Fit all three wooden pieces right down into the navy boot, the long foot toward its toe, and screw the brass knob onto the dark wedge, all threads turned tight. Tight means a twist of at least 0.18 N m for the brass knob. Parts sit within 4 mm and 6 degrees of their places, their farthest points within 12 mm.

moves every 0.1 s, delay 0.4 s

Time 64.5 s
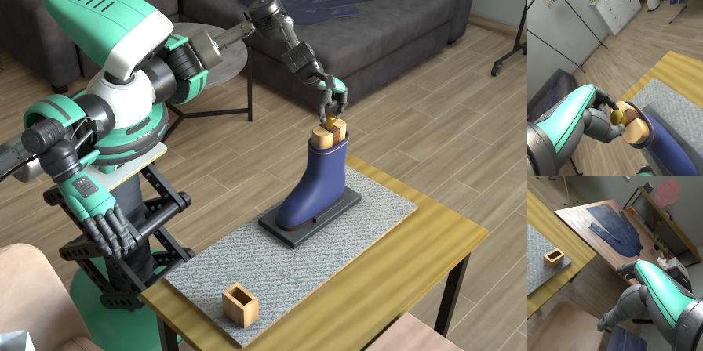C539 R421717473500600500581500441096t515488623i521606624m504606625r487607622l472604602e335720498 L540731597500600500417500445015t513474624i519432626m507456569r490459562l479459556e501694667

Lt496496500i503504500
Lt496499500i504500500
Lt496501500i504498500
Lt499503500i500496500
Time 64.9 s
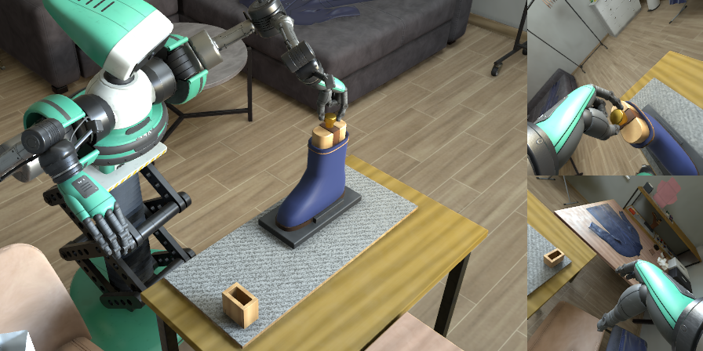C539 R421717473500600500581500441096t515488623i521606624m504606625r487607622l472604602e335720498 L540731597500600500417500445008t503470624i530437626m507456569r490459562l479459556e501694667

Lt507508500i493493500
Lt515509500i485492500
Lt519507499i483494499
Lt513502499i488499499
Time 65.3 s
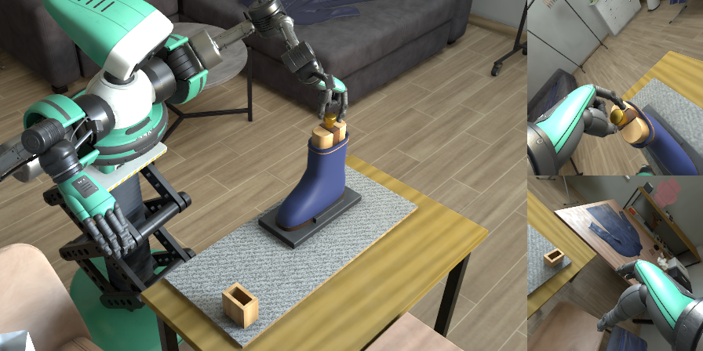C539 R421717473500600500581500441096t515488623i521606624m504606625r487607622l472604602e335720498 L540731597500600500417500445008t497469624i534437626m507456569r490459562l479459556e501694667

Lt506495499i495506499
Lt502489499i500511499
Lt500488498i501513498
Lt498489498i502512498
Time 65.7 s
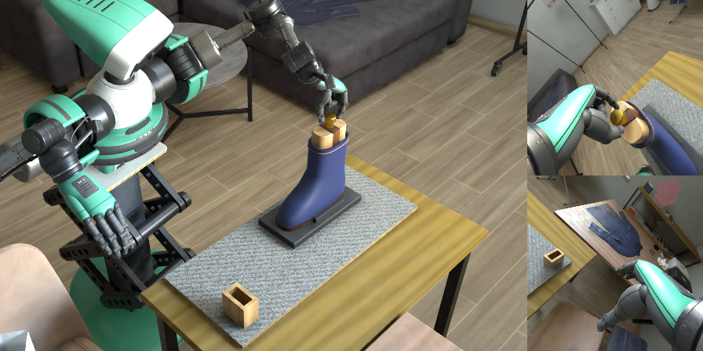C539 R421717473500600500581500441096t515488623i521606624m504606625r487607622l472604602e335720498 L540731597500600500417500445020t514478624i518428625m507456569r490459562l479459556e501694667

Lt497490498i503511497
Lt495489498i504512497
Lt494488498i505512497
Lt494487498i506513497
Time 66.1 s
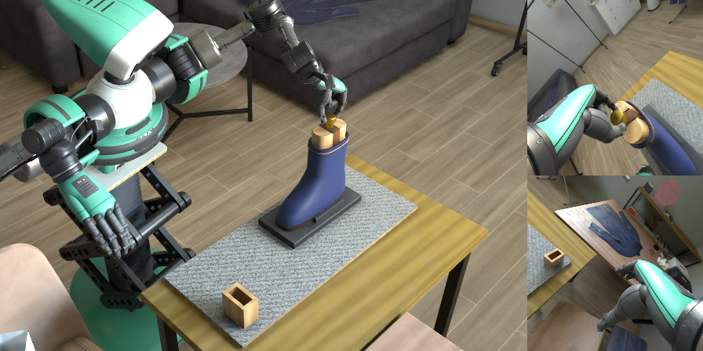C539 R421717473500600500581500441096t515488623i521606624m504606625r487607622l472604602e335720498 L540731597500600500417500445015t517474624i515432625m507456569r490459562l479459556e501694667

Lt495485498i506514497
Lt496485498i504515497
Lt498485498i501514497
Lt501486499i499513497
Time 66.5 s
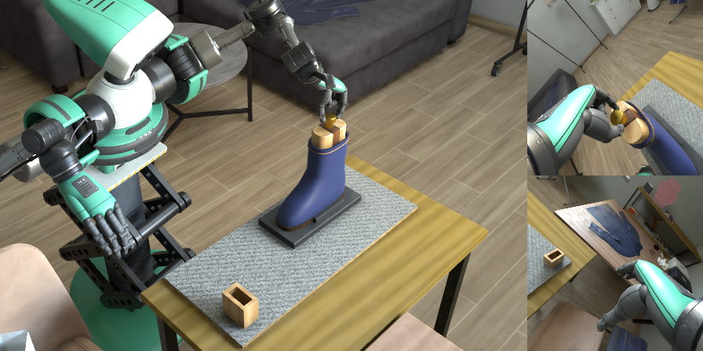C539 R421717473500600500581500441096t515488623i521606624m504606625r487607622l472604602e335720498 L540731597500600500417500445015t511474624i520432626m507456569r490459562l479459556e501694667

Lt496498500i503502499
Lt495501500i504498500
Lt498503500i503497500
Lt504506500i497494500
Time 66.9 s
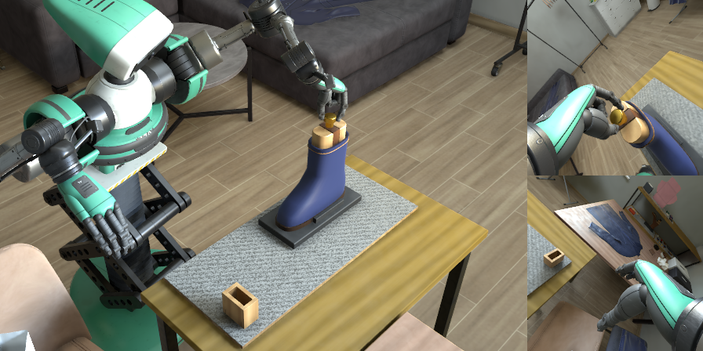C539 R421717473500600500581500441096t515488623i521606624m504606625r487607622l472604602e335720498 L540731597500600500417500445007t501469624i530438626m507456569r490459562l479459556e501694667

Lt513509500i489492500
L500500500t518508500i483492500
Lt515504500i485497500
Lt509498499i492503499
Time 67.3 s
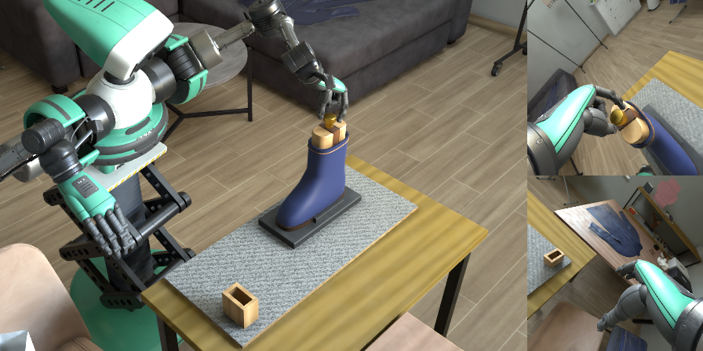C539 R421717473500600500581500441096t515488623i521606624m504606625r487607622l472604602e335720498 L540731597500600500417500445008t497470624i534436625m507456569r490459562l479459556e501694667

Lt503491498i498510498
Lt501488498i501513498
Lt498489498
Lt497489498i502511498
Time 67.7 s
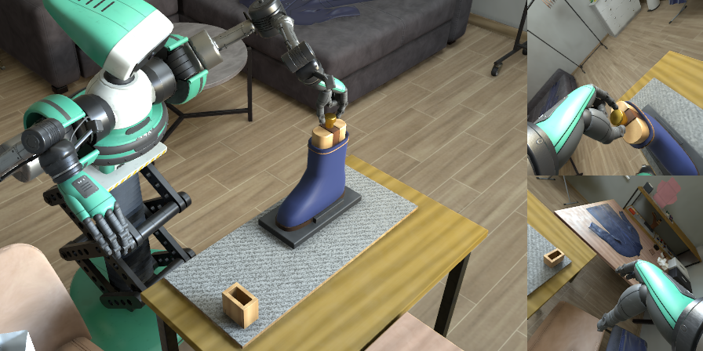C539 R421717473500600500581500441096t515488623i521606624m504606625r487607622l472604602e335720498 L540731597500600500417500445020t516478625i516429625m507456569r490459562l479459556e501694667

Lt496489498i504511498
Lt495488498i506512497
Lt494487498i506513497
Lt494486498i505514497
Lt496485498i504514497
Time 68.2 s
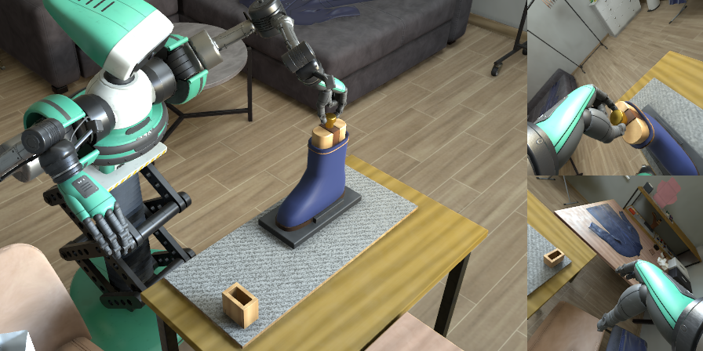C539 R421717473500600500581500441096t515488623i521606624m504606625r487607622l472604602e335720498 L540731597500600500417500445016t516475624i515432625m507456569r490459562l479459556e501694667

Lt498484498i503514497
Lt500485498i501514497
L500500501t496497500i503503500
Lt495501500i503499500
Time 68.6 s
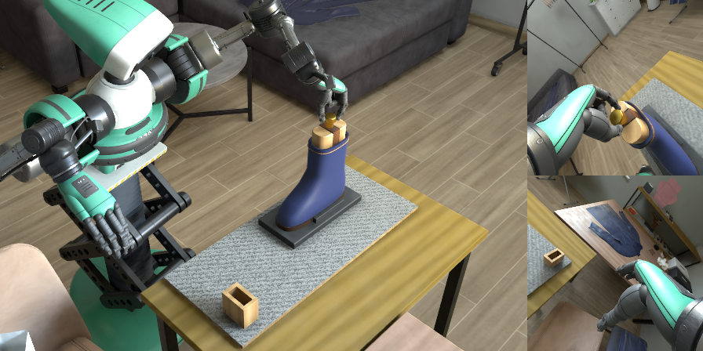C539 R421717473500600500581500441096t515488623i521606624m504606625r487607622l472604602e335720498 L540731597500600500417500445013t508473625i524434626m507456569r490459562l479459556e501694667

Lt496502500i502497500
Lt501504500i499495500
Lt509508500i492492500
Lt517509500i485492500
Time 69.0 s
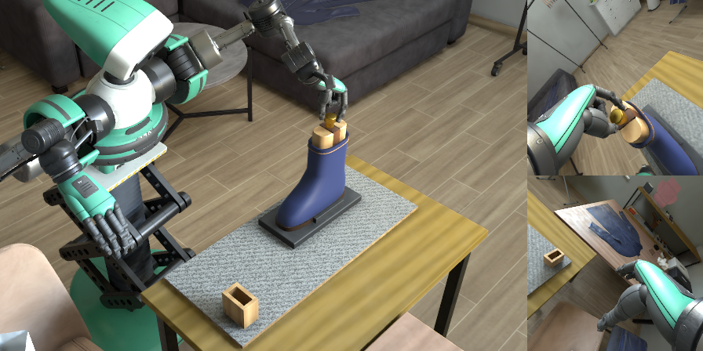C539 R421717473500600500581500441096t515488623i521606624m504606625r487607622l472604602e335720498 L540731597500600500417500445005t500468624i532439626m507456569r490459562l479459556e501694667

Lt517506499i483494499
Lt511500499i489501499
Lt505493499i496507499
Lt502488498i501512498
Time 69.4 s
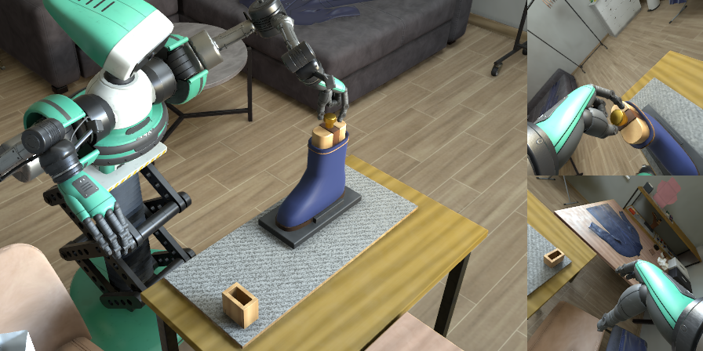C539 R421717473500600500581500441096t515488623i521606624m504606625r487607622l472604602e335720498 L540731598500600500417500445013t501473625i531433626m507456569r490459562l479459556e501694667

Lt499489498i502512498
Lt498490498
Lt497489498i503511498
Lt495489498i504512497
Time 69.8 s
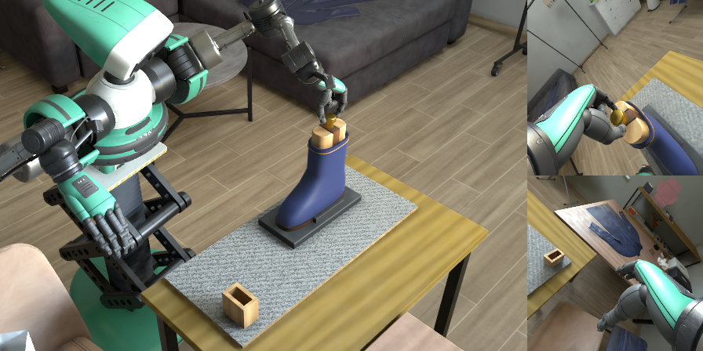C539 R421717473500600500581500441096t515488623i521606624m504606625r487607622l472604602e335720498 L540731597500600500417500445018t517476624i515430625m507456569r490459562l479459556e501694667

Lt494488498i506512497
Lt494487498i506513497
Lt495485498i505514497
Lt497485498i503514497
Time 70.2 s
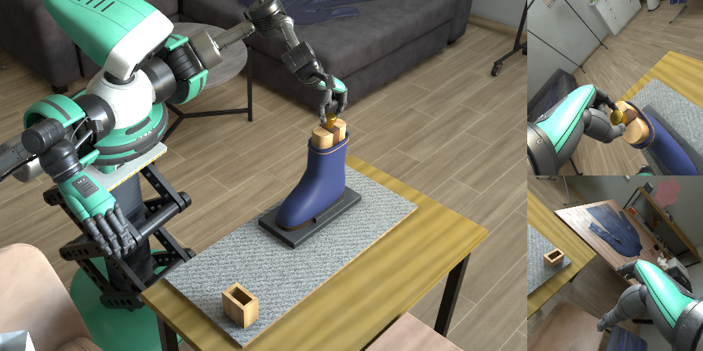C539 R421717473500600500581500441096t515488623i521606624m504606625r487607622l472604602e335720498 L540731597500600500417500445015t515474624i517432625m507456569r490459562l479459556e501694667

Lt499485498i501514497
Lt496496500i504504500
Lt496499500i504501500
Lt495501500i503498500
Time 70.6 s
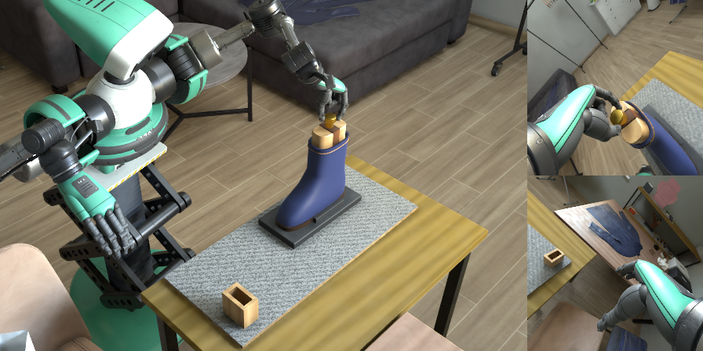C539 R421717473500600500581500441096t515488623i521606624m504606625r487607622l472604602e335720498 L540731597500600500417500445011t505472624i527435625m507456569r490459562l479459556e501694667

Lt498502500i501497500
Lt505506500i494493500
Lt514509500i487492500
Lt519508500i483493500
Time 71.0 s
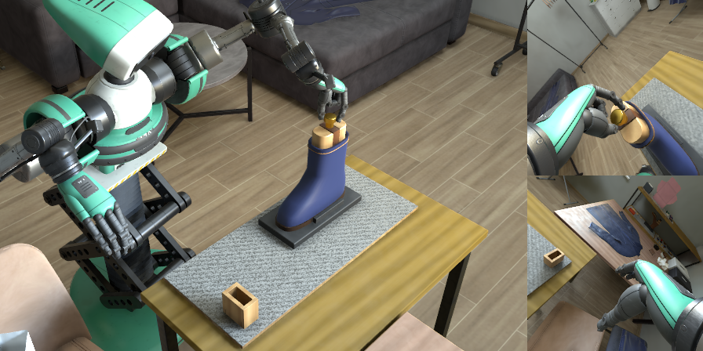C539 R421717473500600500581500441096t515488623i521606624m504606625r487607622l472604602e335720498 L540731597500600500417500445007t499469624i533438626m507456569r490459562l479459556e501694667

Lt515503499i487498499
L500500500t508496499i494505499
Lt502490498i499511498
Lt500488498i501513498
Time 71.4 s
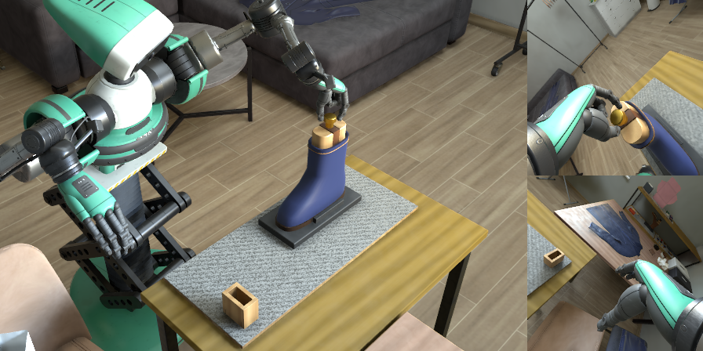C539 R421717473500600500581500441096t515488623i521606624m504606625r487607622l472604602e335720498 L540731597500600500417500445018t507476625i524430626m507456569r490459562l479459556e501694667

Lt497489498
Li503511498
Lt496489498i504511497
Lt495488498i506512497
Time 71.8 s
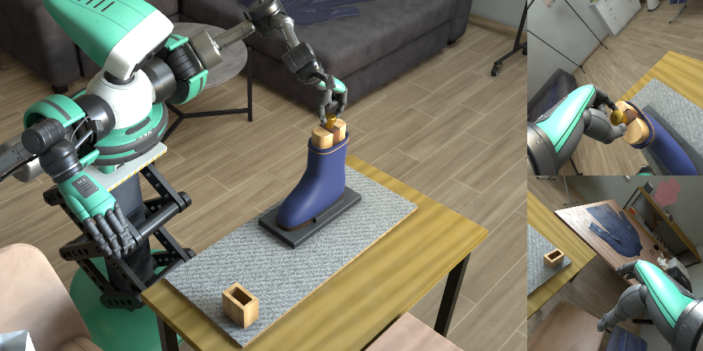C539 R421717473500600500581500441096t515488623i521606624m504606625r487607622l472604602e335720498 L540731597500600500417500445016t518475624i515432625m507456569r490459562l479459556e501694667

Lt494487498i506513497
Lt494486498i505513497
Lt495485498i503514497
Lt498485498i502514497
Lt500485498i500514497
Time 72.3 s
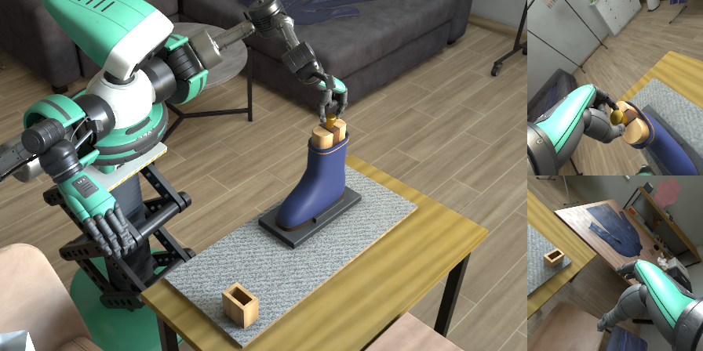C539 R421717473500600500581500441096t515488623i521606624m504606625r487607622l472604602e335720498 L540731597500600500417500445015t514475624i519432625m507456569r490459562l479459556e501694667

Lt496497500i503503500
Lt495501500i503499500
Lt497503500i503497500
Lt502505500i498494500
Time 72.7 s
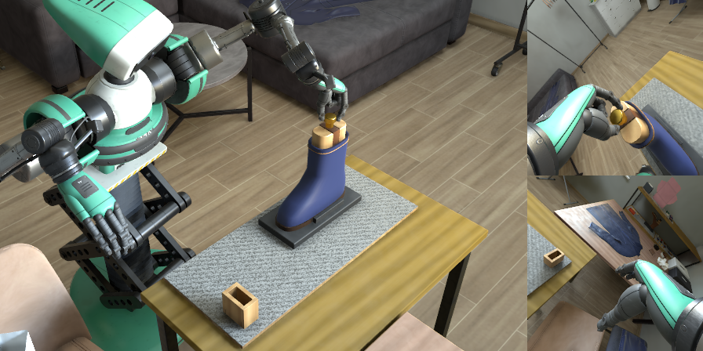C539 R421717473500600500581500441096t515488623i521606624m504606625r487607622l472604602e335720498 L540731597500600500417500445008t503470624i529437625m507456569r490459562l479459556e501694667

Lt511508500i490492500
Lt518508500i484492500
Lt517506500i484495500
Lt510499499i491502499
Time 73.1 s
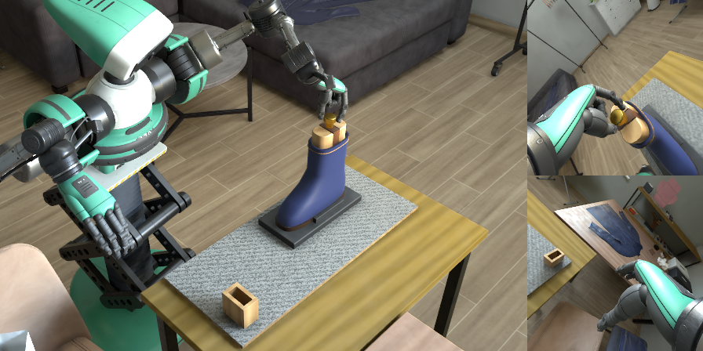C539 R421717473500600500581500441096t515488623i521606624m504606625r487607622l472604602e335720498 L540731597500600500417500445007t497469624i534438625m507456569r490459562l479459556e501694667

Lt504492499i497509499
Lt501488498i501513498
Lt498489498i502512498
Lt497489498
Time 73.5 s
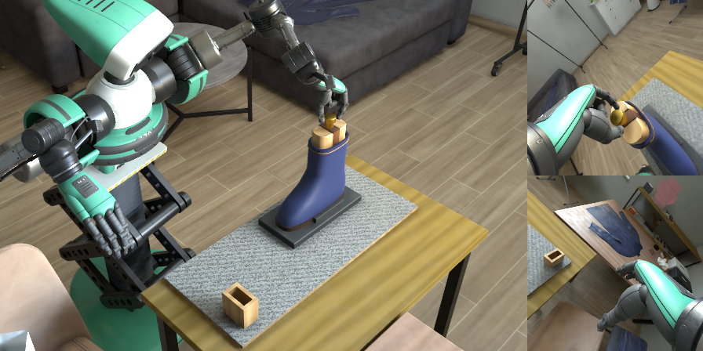C539 R421717473500600500581500441096t515488623i521606624m504606625r487607622l472604602e335720498 L540732597500600500417500445021t514478624i518428626m507456569r490459562l479459556e501694667

Lt496489498i503511497
Lt495488498i505512497
Lt494487498i506512497
Lt494486498i506513497
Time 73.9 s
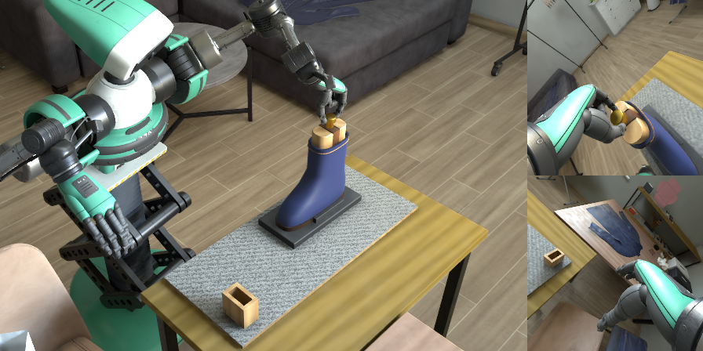C539 R421717473500600500581500441096t515488623i521606624m504606625r487607622l472604602e335720498 L540731597500600500417500445016t517475624i515432625m507456569r490459562l479459556e501694667

Lt496485498i505514497
Lt498485498i503515497
Lt499485498
Lt496496500i503503500
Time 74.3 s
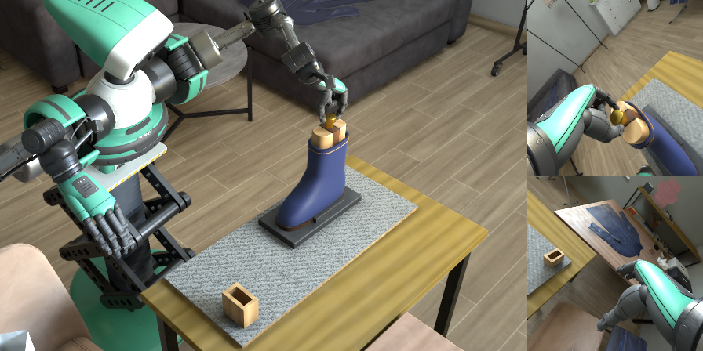C539 R421717473500600500581500441096t515488623i521606624m504606625r487607622l472604602e335720498 L540731597500600500417500445015t511474624i521433626m507456569r490459562l479459556e501694667

Lt496500500i504500500
Lt496502500i503498500
Lt499504500i500496500
Lt507507500i493492500
